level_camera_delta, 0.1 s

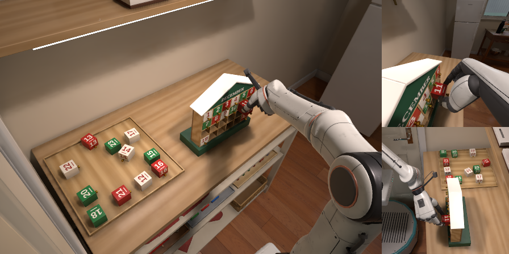R 279 668 805, -33 85 41, 78 0 63, 21, tips 19 37 176, 21 96 178, 9 64 89, -15 61 79, -31 60 72. Base. Camera 852, 4 71 71, 100 -6 0

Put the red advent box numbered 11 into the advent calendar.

R497501502501501500485t503527492i504474492m500500500r500500500l501500500 B500500500
